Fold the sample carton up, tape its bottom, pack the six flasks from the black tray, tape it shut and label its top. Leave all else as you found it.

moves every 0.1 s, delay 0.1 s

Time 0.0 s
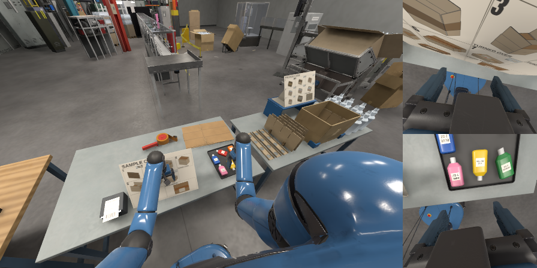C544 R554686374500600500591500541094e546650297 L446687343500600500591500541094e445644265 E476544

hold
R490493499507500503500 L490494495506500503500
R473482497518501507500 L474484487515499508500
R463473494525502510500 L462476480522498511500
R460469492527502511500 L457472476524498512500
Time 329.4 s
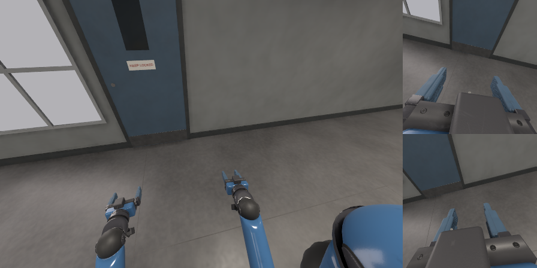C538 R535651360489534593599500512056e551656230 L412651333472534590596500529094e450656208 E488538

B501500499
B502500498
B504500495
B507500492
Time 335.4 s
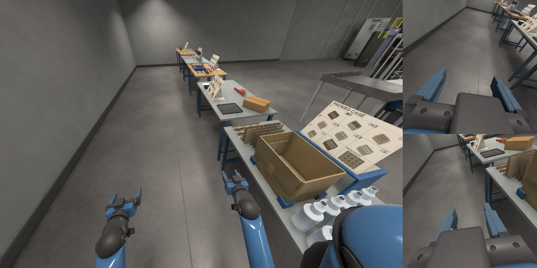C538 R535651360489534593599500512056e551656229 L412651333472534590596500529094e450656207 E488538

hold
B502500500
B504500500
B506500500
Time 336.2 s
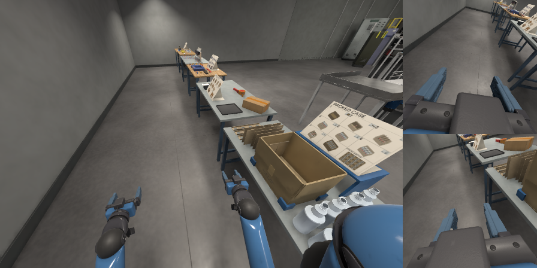C538 R535650360489534593599500512056e551656230 L412651333472534590596500529094e450656208 E488538

B514500500
B515500500
B516500500
B518500501
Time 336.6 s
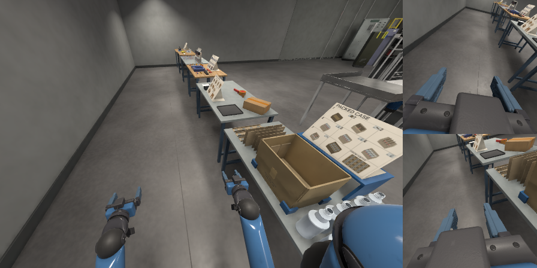C538 R535651360489534593599500512056e551656231 L412651333472534590596500529094e450656208 E488538

B520500501
B521500500
B522500500
B524500500
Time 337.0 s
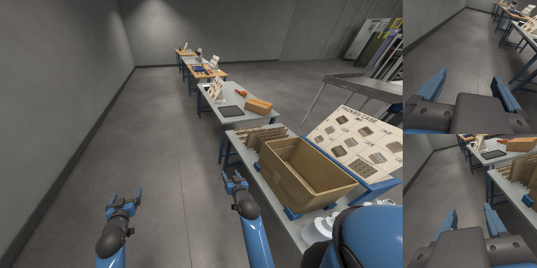C538 R535650360489534593599500512056e551656231 L412651333472534590596500529094e449656209 E488538

B525500500
B527500500
B528500500
B529500500
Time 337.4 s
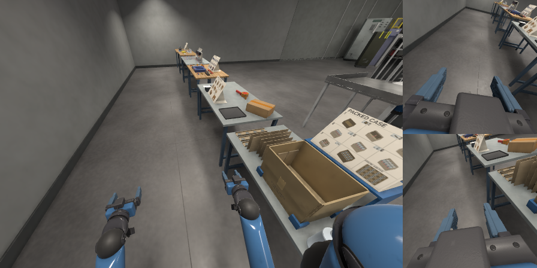C538 R535650360489534593599500512056e551656232 L412651333472534590596500529094e449656209 E488538

B530500500
B532500500
B533500500
B534500500
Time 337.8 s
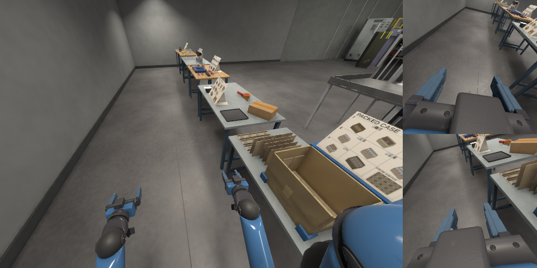C538 R535650360489534593599500512056e551656232 L412651333472534590596500529094e449656210 E488538

B535500500
B537500500
B538500500
B538500500
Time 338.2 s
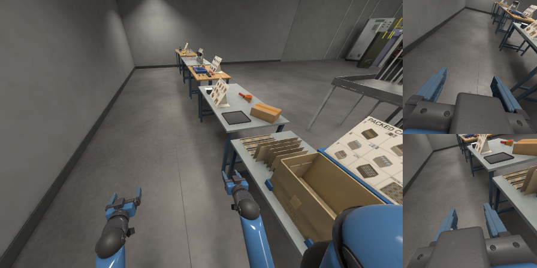C538 R535650360489534593599500512056e551656232 L412651333472534590596500529094e449656210 E488538

B539500500
B540500500
B541500500
B542500500
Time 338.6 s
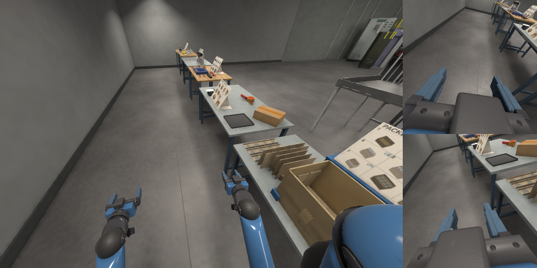C538 R535650360489534593599500512056e551656232 L412651333472534590596500529094e449656210 E488538

B543500500
B543500500
B543500500
B544500500
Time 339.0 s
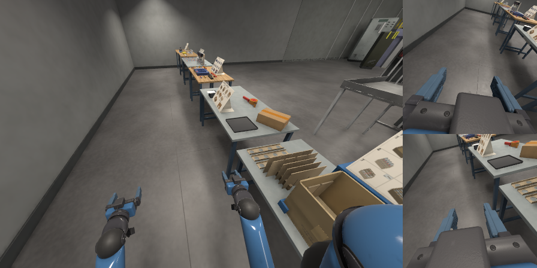C538 R535651360489534593599500512056e551656232 L412651333472534590596500529094e449656210 E488538

B546500501
B546500501
B546500500
B546500500
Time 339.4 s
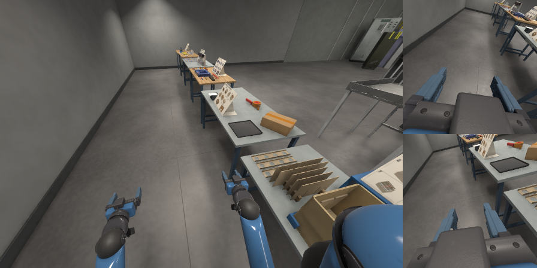C538 R535651360489534593599500512056e551656232 L412651333472534590596500529094e449656210 E488538

B547500500
B547500500
B547500500
B547500500
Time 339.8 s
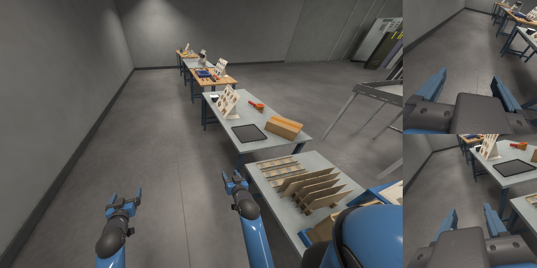C538 R535650360489534593599500512056e551656233 L412651333472534590596500529094e449656210 E488538

B547500500
B548500500
B548500500
B548500500
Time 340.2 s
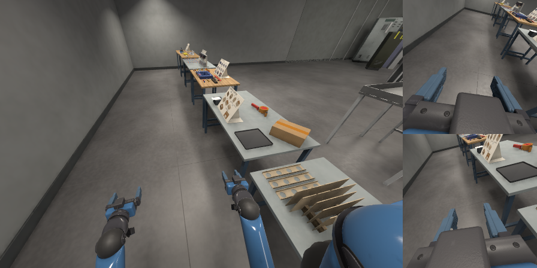C538 R535650360489534593599500512056e551656232 L412651333472534590596500529094e449656210 E488538

B547500500
B547500500
B547500500
B547500500
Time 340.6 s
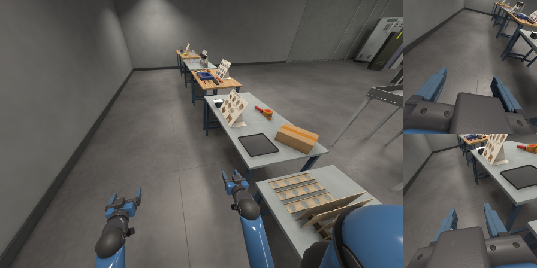C538 R535650360489534593599500512056e551656232 L412651333472534590596500529094e449656210 E488538

B547500500
B547500501
B546500501
B545500500
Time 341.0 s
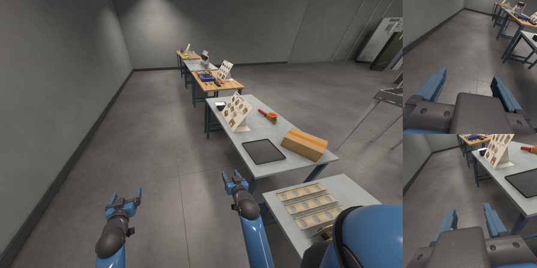C538 R535651360489534593599500512056e551656232 L412651333472534590596500529094e449656210 E488538

B544500500
B544500500
B544500500
B543500500
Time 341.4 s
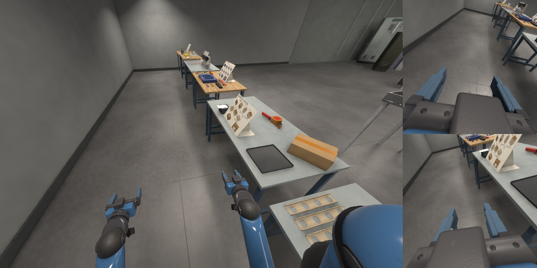C538 R535650360489534593599500512056e551656232 L412651333472534590596500529094e449656210 E488538

B542500500
B541500500
B541500500
B540500500
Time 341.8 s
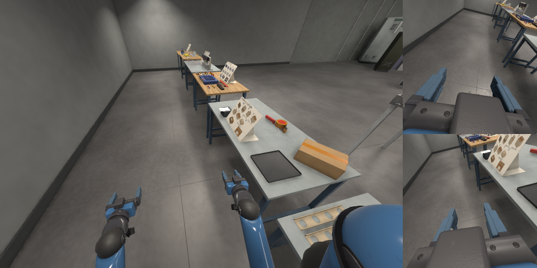C538 R535651360489534593599500512056e551656232 L412651333472534590596500529094e449656210 E488538

B539500500
B537500500
B537500500
B536500500
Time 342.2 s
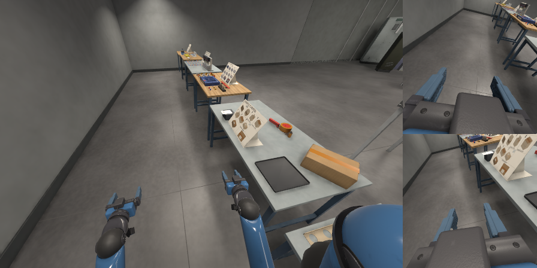C538 R535651360489534593599500512056e551656232 L412651333472534590596500529094e449656209 E488538

B534500500
B533500500
B532500500
B531500500
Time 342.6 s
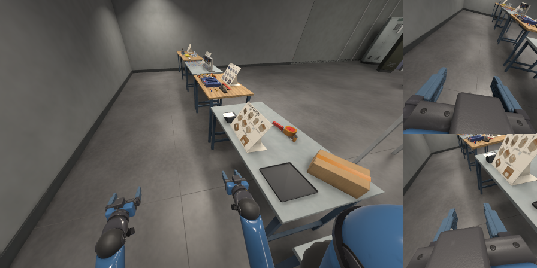C538 R535651360489534593599500512056e551656231 L412651333472534590596500529094e449656209 E488538

B530500500
B529500500
B528500500
B526500501
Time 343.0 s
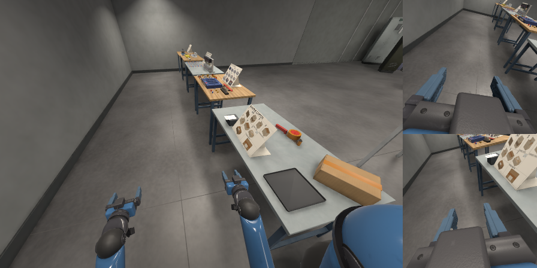C538 R535651360489534593599500512056e551656231 L412651333472534590596500529094e449656209 E488538

B524500501
B523500500
B522500500
B520500500
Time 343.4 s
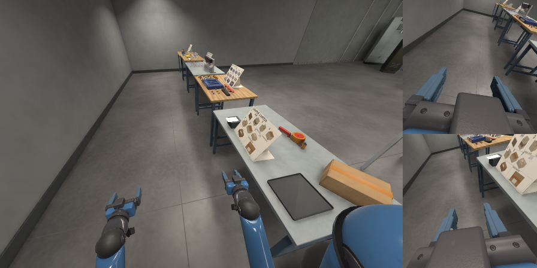C538 R535650360489534593599500512056e551656231 L412651333472534590596500529094e449656209 E488538

B518500500
B517500500
B516500500
B515500500
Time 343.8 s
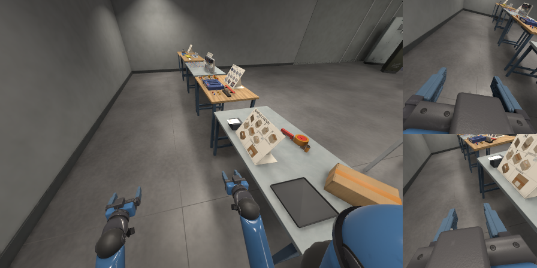C538 R535651360489534593599500512056e551656231 L412651333472534590596500529094e450656208 E488538

B513500500
B511500500
B509500500
B508500500
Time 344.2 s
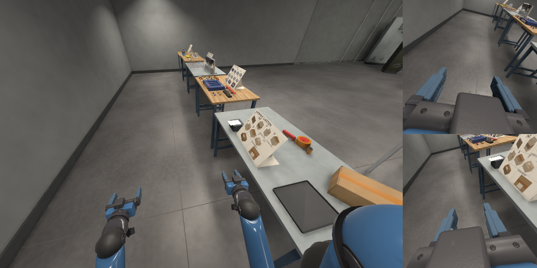C538 R535651360489534593599500512056e551656230 L412651333472534590596500529094e450656208 E488538

B506500500
B505500500
hold
hold
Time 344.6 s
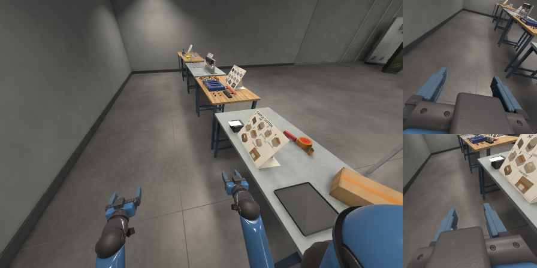C538 R535651360489534593599500512056e551656230 L412651333472534590596500529094e450656208 E488538

B502500497
B505502492
B510504485
B514506477
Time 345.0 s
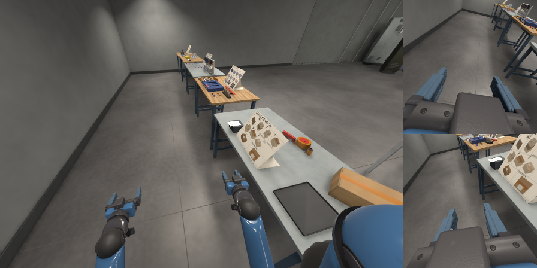C538 R535650360489534593599500512056e550656231 L412651334472534590596500529094e449656209 E488538

B519508469
B523510462
B526511457
B530511451
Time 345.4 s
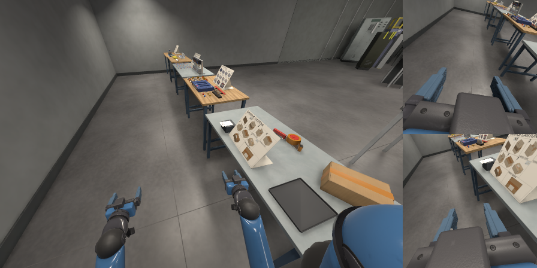C538 R535650360489534593599500512056e551656230 L412651333472534590596500529094e449656210 E488538

B534512445
B537514439
B539515435
B541516432
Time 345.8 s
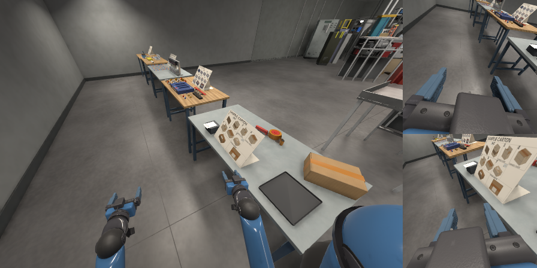C538 R535650360489534593599500512056e550656231 L412651333472534590596500529094e448656211 E488538

B543516430
B544516427
B545516426
B546517425
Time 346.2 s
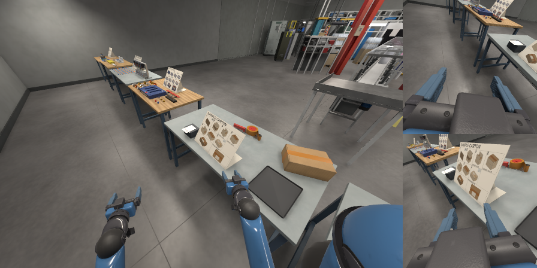C538 R536650360489534593599500512056e550656231 L412651333472534590596499529094e448656212 E488538

B546517425
B545517426
B544516428
B543516430
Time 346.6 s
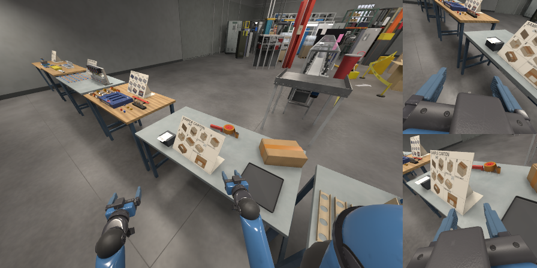C538 R536650360489534593599500512056e551656230 L412651333472534590596499529094e448656211 E488538

B540515434
B538514438
B536513441
B532513447
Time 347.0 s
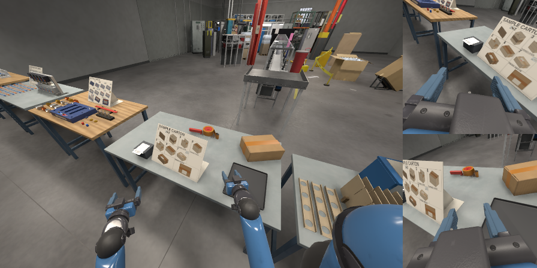C538 R536651360489534593599500512056e551656230 L412651333472534590596500529094e448656210 E488538

B528512453
B525510459
B521508465
B516507472
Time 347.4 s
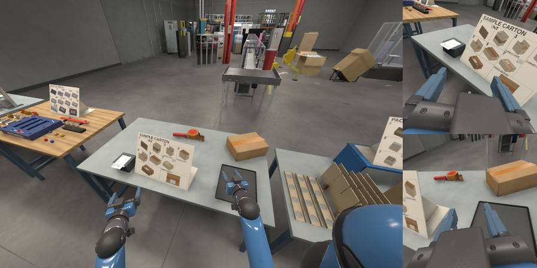C538 R536651360489534593599500512056e551656230 L412651333472534590596500529094e449656209 E488538

B512505480
B507503488
B503502494
hold
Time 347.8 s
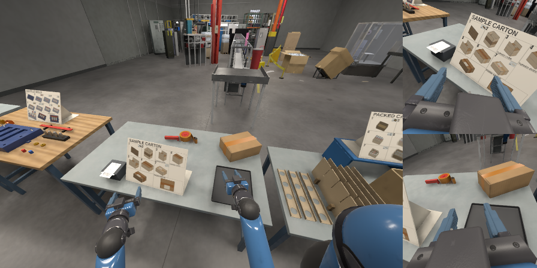C538 R536651360489534593599500512056e551656229 L412651333472534590596500529094e450656207 E488538

hold
hold
hold
E501500
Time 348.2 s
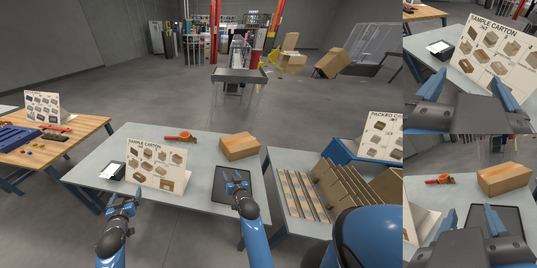C538 R535650360489534593599500512056e551656230 L412651333472534590596500529094e450656208 E488538

E516507
E542519
E566530
E574533
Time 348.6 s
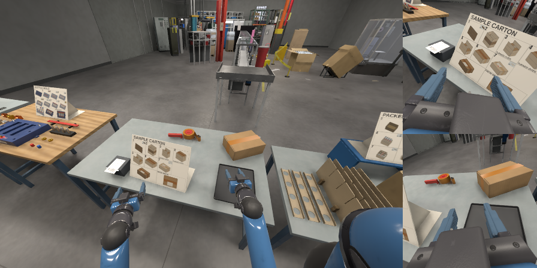C541 R548650356498534594600500502056e551655225 L423650342482534592598500520094e448655213 E494541

E558526
hold
hold
hold
